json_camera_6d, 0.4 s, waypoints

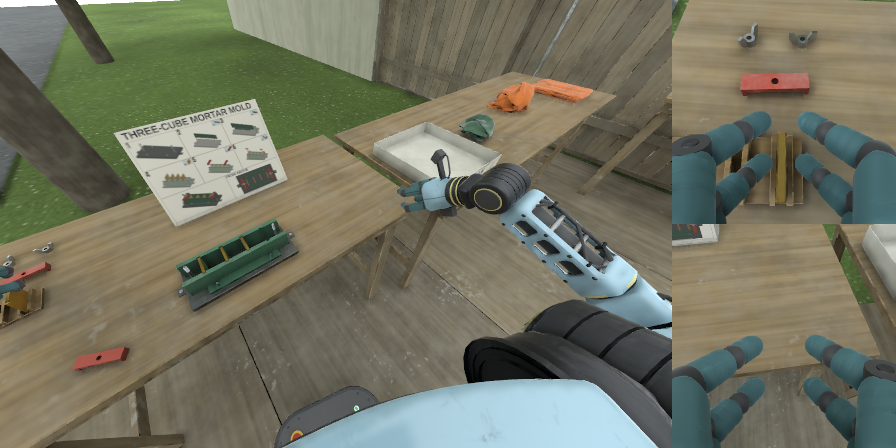R 195 -76 585, -37 -7 92, 87 -36 33, 30, tips 19 -23 131, 19 23 132, -19 23 131, -19 -23 131. L -779 145 519, -44 8 89, 77 -48 43, 18, tips 19 18 131, 19 -17 131, -19 -17 131, -19 17 131. Base. Camera 563, 0 -67 -75
{"right": {"position": [0.195, -0.076, 0.585], "rotation": [-0.311, -0.929, -0.199, 0.874, -0.362, 0.326], "gripper": 0.030, "thumb": [0.019, -0.023, 0.131], "index": [0.019, 0.023, 0.132], "middle": [-0.019, 0.023, 0.131], "ring": [-0.019, -0.023, 0.131]}, "left": {"position": [-0.779, 0.145, 0.519], "rotation": [-0.458, -0.876, -0.152, 0.770, -0.476, 0.425], "gripper": 0.018, "thumb": [0.019, 0.018, 0.131], "index": [0.019, -0.017, 0.131], "middle": [-0.019, -0.017, 0.131], "ring": [-0.019, 0.017, 0.131]}, "base": [0.000, 0.000, 0.000]}

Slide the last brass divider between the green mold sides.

{"right": {"position": [0.195, -0.076, 0.585], "rotation": [-0.311, -0.930, -0.199, 0.874, -0.362, 0.326], "gripper": 0.030, "thumb": [0.019, -0.023, 0.131], "index": [0.019, 0.024, 0.132], "middle": [-0.019, 0.024, 0.131], "ring": [-0.019, -0.024, 0.131]}, "left": {"position": [-0.779, 0.152, 0.526], "rotation": [-0.459, -0.876, -0.152, 0.769, -0.477, 0.426], "gripper": 0.018, "thumb": [0.019, 0.018, 0.131], "index": [0.019, -0.016, 0.131], "middle": [-0.019, -0.017, 0.131], "ring": [-0.019, 0.017, 0.131]}, "base": [0.000, 0.000, 0.000]}
